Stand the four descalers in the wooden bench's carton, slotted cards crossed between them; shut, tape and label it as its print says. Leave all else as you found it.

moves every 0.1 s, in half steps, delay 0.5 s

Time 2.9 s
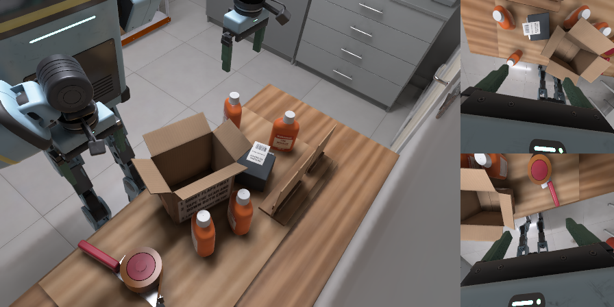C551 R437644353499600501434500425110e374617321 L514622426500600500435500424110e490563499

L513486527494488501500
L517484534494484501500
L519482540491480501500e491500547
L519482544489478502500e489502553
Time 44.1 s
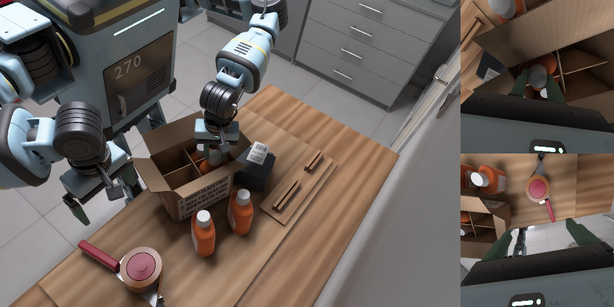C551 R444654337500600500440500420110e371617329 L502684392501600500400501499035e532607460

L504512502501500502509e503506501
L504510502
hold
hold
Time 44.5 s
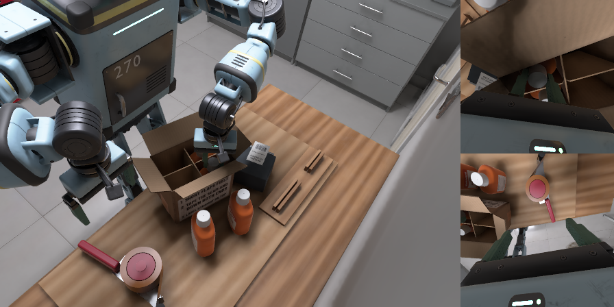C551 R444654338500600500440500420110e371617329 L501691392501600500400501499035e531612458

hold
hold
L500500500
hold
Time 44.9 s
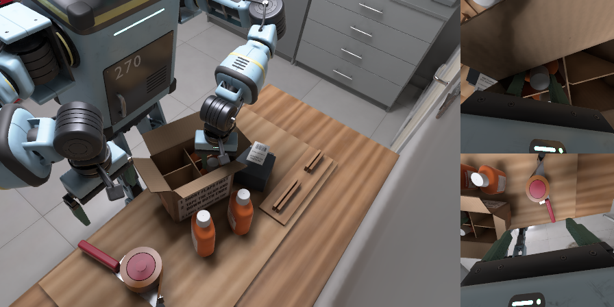C551 R444654337500600500440500420110e371617329 L502692392500600500400500499044e531613458

R501500502 L500498500
R514504504500498500500 L500484500
R531508505500494500492 L500466500
R558514512500488500500 L503436501
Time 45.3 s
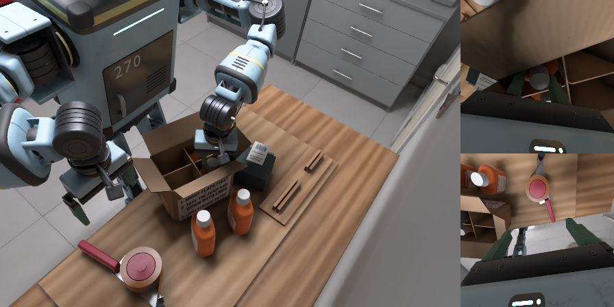C551 R444654337500600500440500420110e371617329 L502692392500600500400500499044e531613458

R583522519500484500488 L507412508500498500500
R602528524500482500500 L519402528500492500500e517438541
R613530527500480500493 L532410555500484500500e526438564
R614530528497478499500 L546436579500478500500e539452586
R614528528497478499494 L557462597500472500500e543468602
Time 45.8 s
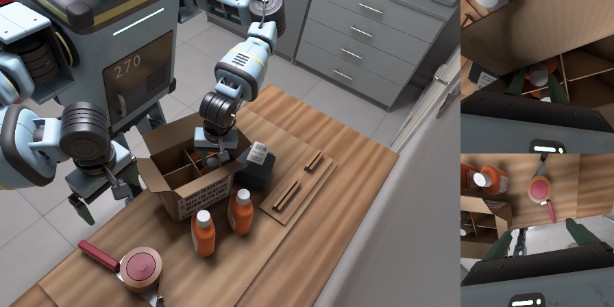C551 R447655338500600500442500419106e374617328 L501689392500600500400500499044e531611459

R605532525500480500500 L560482606501468502500e541484610
R593526520499482498500 L562480605500468500500e532484618
R556530513499488498500 L560484606502470499500e525492618
R524530505 L560488606503468501500e519498619
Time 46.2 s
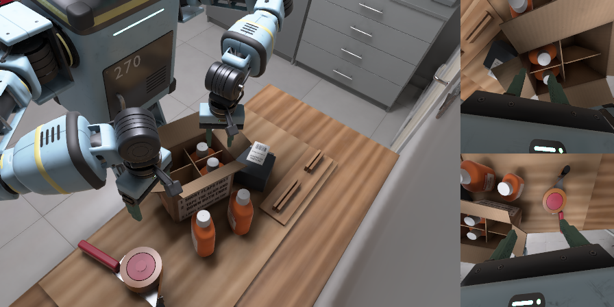C551 R465660342500600501452501413088e395619326 L504671396500600500400500494044e535599468

R506516499 L560484606503468501500e509500622
L560482606502470499500e498506624
L562482605502468499500e490512622
L563486607500468500500e482518620
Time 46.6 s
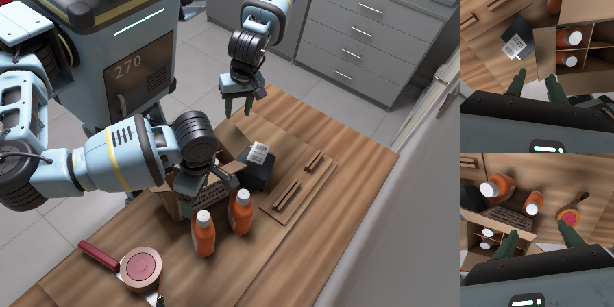C551 R491667348499600500467500405081e417621330 L518662420500600499405500470044e543594492

L562488605500468500500
L561484604502470499500
L557482597502472499500
L550486586503474501500
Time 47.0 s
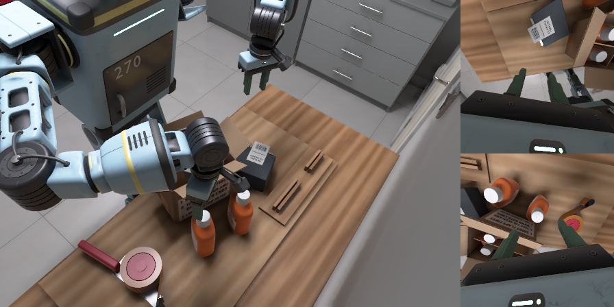C551 R494671348500600500469500405081e420623331 L530659444500600499414500449044e545594519

L537490564502480499500
L525492539502488499500
L512496516
hold
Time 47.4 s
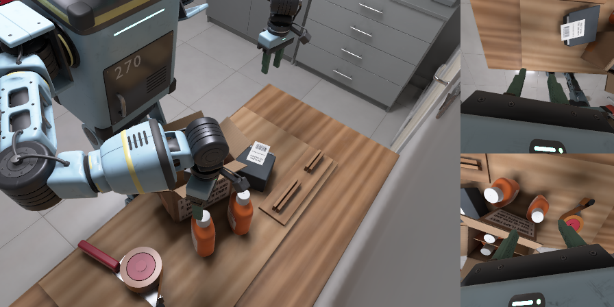C551 R494671349500600500469500405081e420623331 L543656467500600499429499430044e540600544

hold
hold
R497516499500498500480
R496534500500496500471
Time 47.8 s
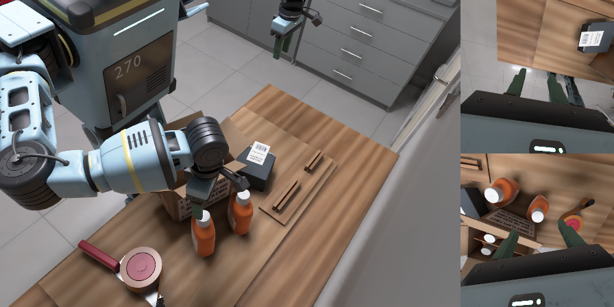C551 R494671349500600500469500405081e420623331 L551654481500600499440499420044e535606556

R496552500500496500500
R497562499500496500493
R499570498500498500500
R500568500
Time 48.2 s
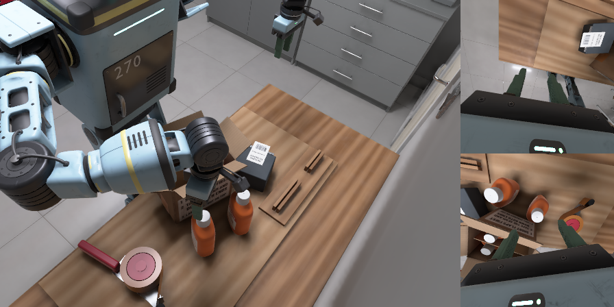C551 R494671348500600500469500405081e420623331 L552654482500600500440500420044e535606557

R500556500
R500542500
R500522500
hold
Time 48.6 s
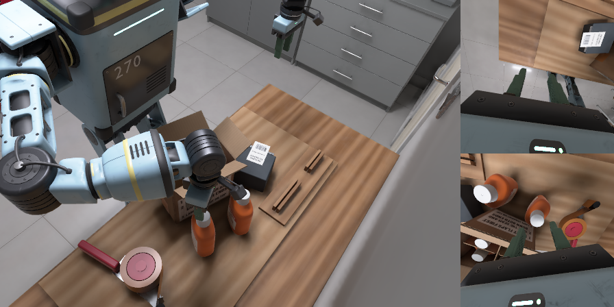C551 R493681349500600500472500404050e419628331 L552654482500600500440500420044e535606557

hold
R500500500500500500460
R500500500500500500460
R500500500500500500460
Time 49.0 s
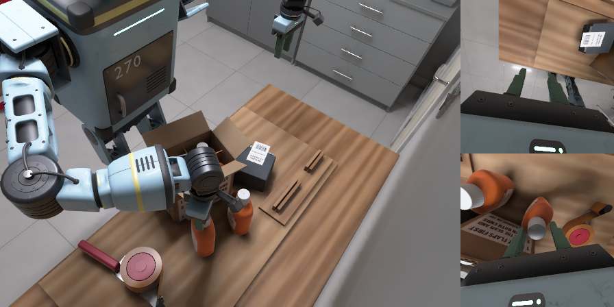C551 R493693348500600500472500404050e419633332 L552654482500600500440500420044e535606557

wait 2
R500500500500500500460
R500500500500500500490
R500500500500500500490
R500500500500500500490
hold
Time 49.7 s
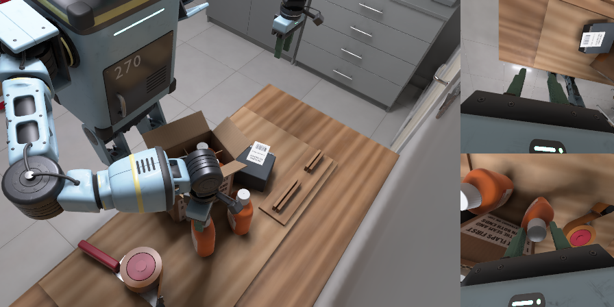C551 R493694349500600500472500404043e419634332 L552654482500600500440500420044e535606557

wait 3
R503484498
R508464493
R517430485
R522404482
R520384486499500498500
R511376491e511438503
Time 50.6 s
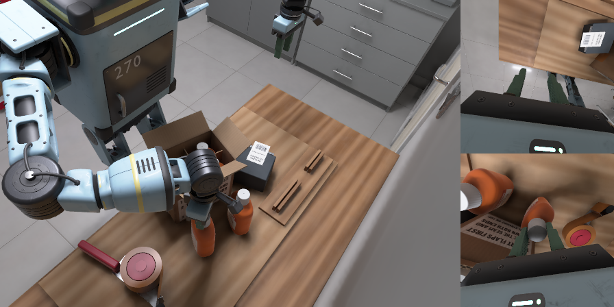C551 R493694349500600500472500404036e419634332 L552654482500600500440500420044e535606557

R504374495e509436504
R500372500e509438507
R499374503e510432508
R498374504499504498500e504416514 Le498494501
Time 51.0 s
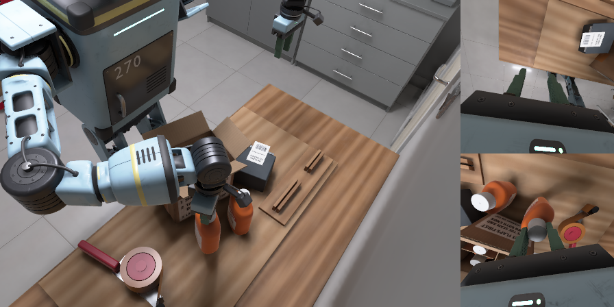C551 R496678345499600500472500404036e421628332 L552654482500600500440500420044e535606557

R487386521499518498500e493408516
R475400545499534498500e480408517
R462442566500550500500e476438510
R455474577500560500500e473464502
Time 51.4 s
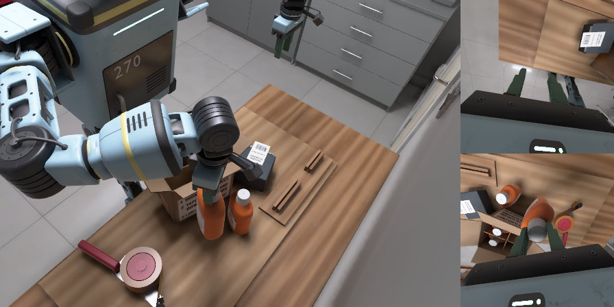C551 R497655345500600500472500404036e424615333 L552654482500600500440500420044e535606557

R452494581500564500500e476478498
R453502583502564499500e481482499
R454498585502564499500e484476505
R454496585502566499500e486472508
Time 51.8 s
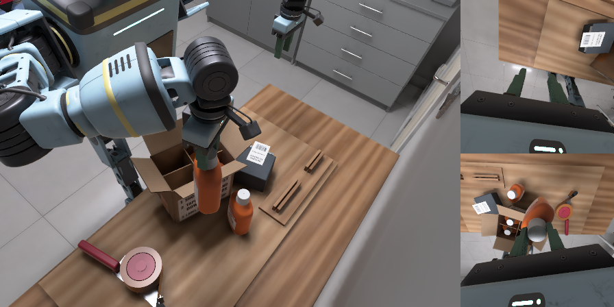C551 R494629351500600500455500411036e423596336 L552654482500600500440500420044e535605557

R452504584500566500500e490472511
R454512580500562500500e495472512
R464540565500550500500e502486508
R474566547500538500500e511516496
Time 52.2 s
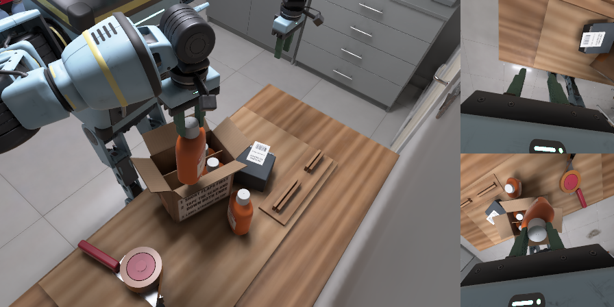C551 R484627369500600500419500441036e417590336 L552654482500600500440500420044e535606557

R487560526502520499500
R496542509
R500520500500502500500
hold
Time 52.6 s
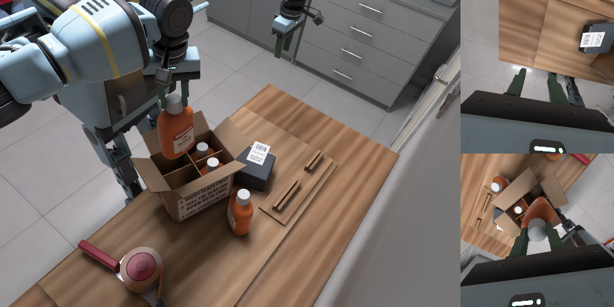C551 R475628385500600500402500479036e415583339 L552653482500600500440500420044e534605557

hold
hold
R495510499500502500500
R491524496500504500500
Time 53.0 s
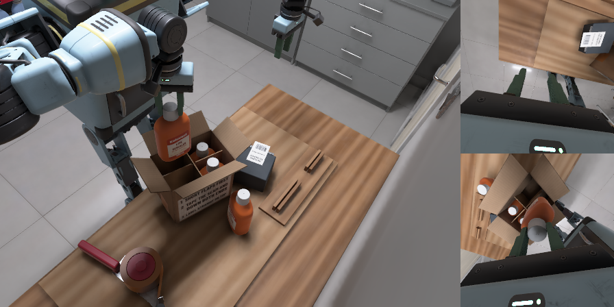C551 R471641391500600500400500497036e417587337 L552654482500600500440500420044e534605557

R488534495500506500500
R488540495500506500500
R494548497500504500500
R499552498
